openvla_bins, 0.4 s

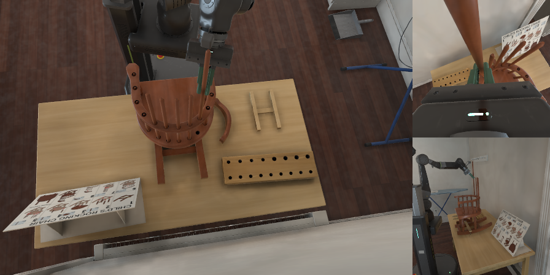R -7 -128 782, -17 85 50, -98 -18 -1, 10. Base. Camera 1303, 7 -31 -95

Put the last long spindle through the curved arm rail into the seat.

126 139 162 128 128 128 1 128 128 128
